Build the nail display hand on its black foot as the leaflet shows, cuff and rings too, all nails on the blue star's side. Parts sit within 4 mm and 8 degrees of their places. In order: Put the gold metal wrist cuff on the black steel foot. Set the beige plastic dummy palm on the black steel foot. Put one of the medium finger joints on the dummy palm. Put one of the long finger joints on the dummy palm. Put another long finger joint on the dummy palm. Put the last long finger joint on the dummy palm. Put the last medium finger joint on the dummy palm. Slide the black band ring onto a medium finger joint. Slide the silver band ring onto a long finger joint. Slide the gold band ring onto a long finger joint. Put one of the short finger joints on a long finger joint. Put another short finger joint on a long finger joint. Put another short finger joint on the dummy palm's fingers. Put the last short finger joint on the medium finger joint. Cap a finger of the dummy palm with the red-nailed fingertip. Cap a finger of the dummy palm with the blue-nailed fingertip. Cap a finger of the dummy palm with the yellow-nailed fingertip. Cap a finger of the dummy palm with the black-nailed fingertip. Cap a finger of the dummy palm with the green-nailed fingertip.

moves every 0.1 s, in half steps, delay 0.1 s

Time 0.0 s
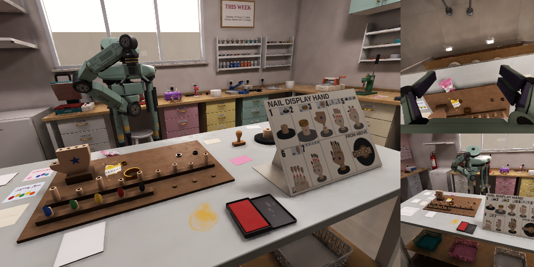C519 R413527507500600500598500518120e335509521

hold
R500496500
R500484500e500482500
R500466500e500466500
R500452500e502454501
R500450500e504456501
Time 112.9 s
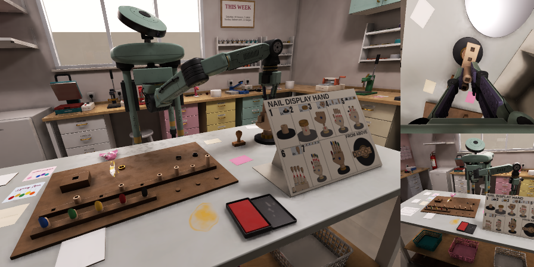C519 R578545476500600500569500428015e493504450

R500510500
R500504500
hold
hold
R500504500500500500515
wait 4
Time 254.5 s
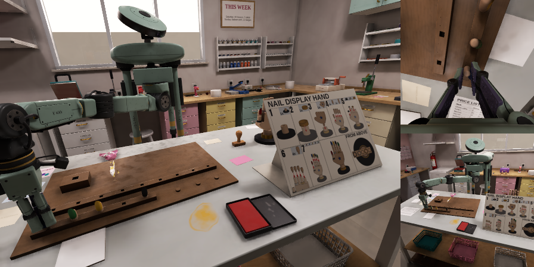C519 R400579341498600503562504422015e402528429

hold
hold
R500484500
R503466500
R517446510
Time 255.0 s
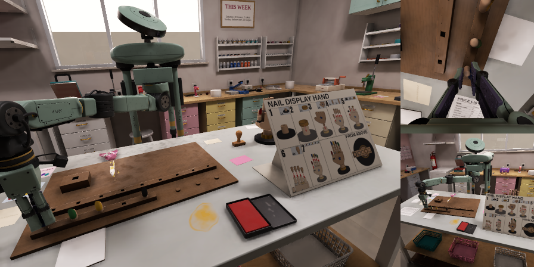C519 R399577341499600503562503422015e402528429

R537436524
R557438543
R574450558
R586462566
R589468568502498497500
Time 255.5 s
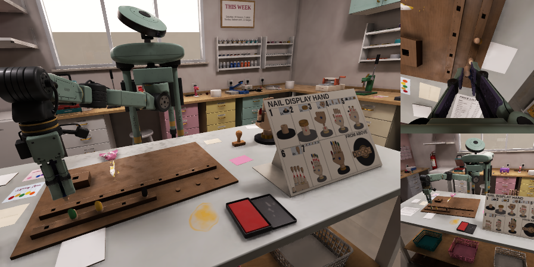C519 R413562351498600502562503422015e394519435

R590472570
R589474568
R588474566501500498500
R590472567
R592472568501498498500
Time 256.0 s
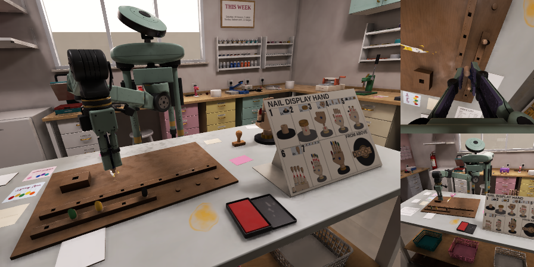C519 R437554369498600502563503422015e388514440

R590474567
R590474567
R590474567
R592472568501498498500
R590472567
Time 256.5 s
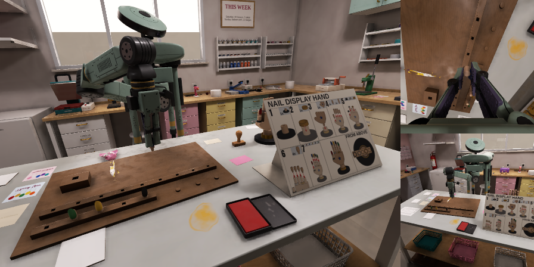C519 R461547388498600502564503423015e392508440

R590474567500498497500
R589474568
R589472568
R592472568
R590474567
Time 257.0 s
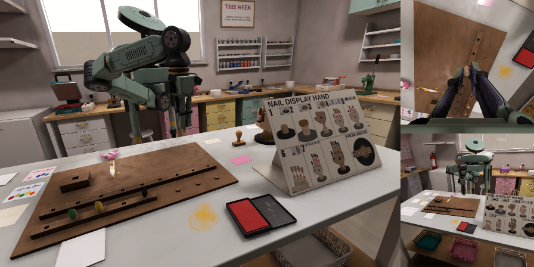C519 R485540406499600501565502424015e402502438

R590472570500498500500e565484485
R587474567e568496480
R588474566500498497500e575490485
R590474567
R589472568e585488494
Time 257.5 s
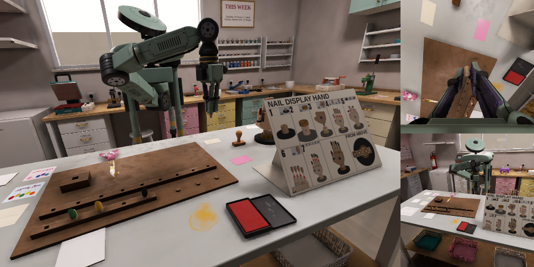C519 R509533424499600501566501425015e421497434

R586474566500498500500e592500492
R587474564e592494502
R590474567
R589474568e594492516
R587474567500498497500e597504515
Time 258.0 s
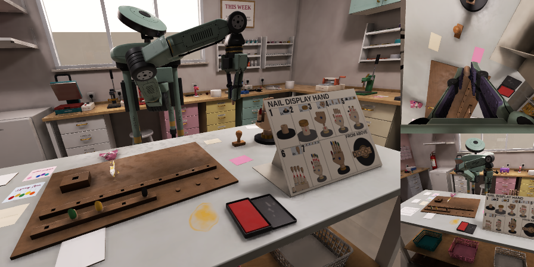C519 R533525442499600501566502425015e446494434

R588474566e597498525
R587474567498500499500e594488540
R589474568
R587474567
R587474564500498497500
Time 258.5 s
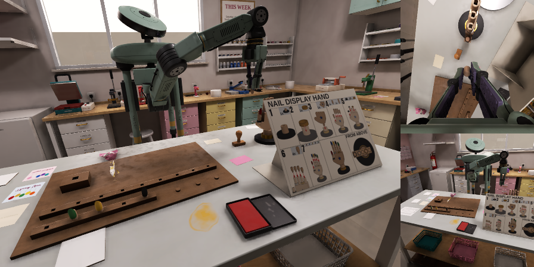C519 R556518460499600500567501426015e472492443

R579480559
R566490549
R542506530
R520518514
R506520502
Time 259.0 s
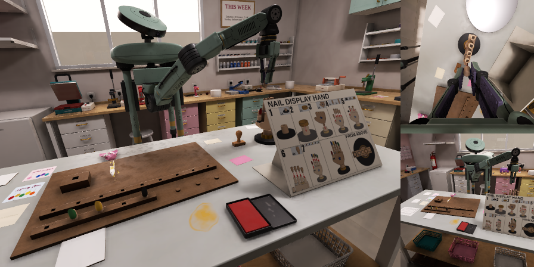C519 R573516473500600500567500426015e492491458

R501512498
R500506497
R500504500
hold
hold
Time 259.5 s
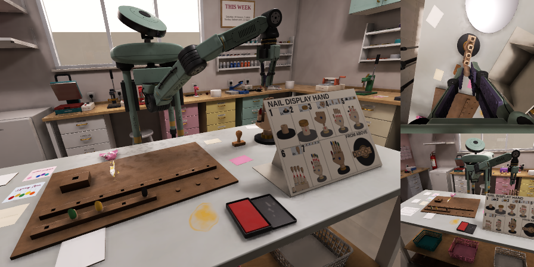C519 R573519473500600500567500426015e491492457

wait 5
R498518499
R498534499
R498540499
R500534500500500500500
R500526500
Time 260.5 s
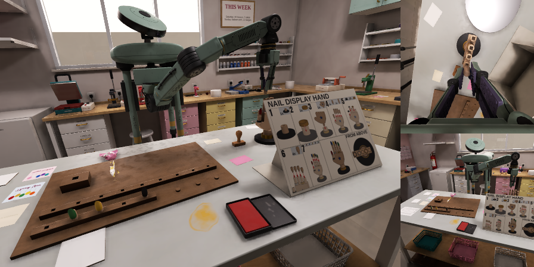C519 R573524473500600500568500426015e490494454

R500520500
hold
hold
hold
R500508500
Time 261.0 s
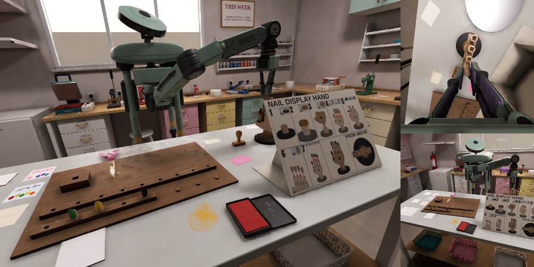C519 R573529473500600500567500426015e490496452

R500514500
hold
hold
R500502500
hold
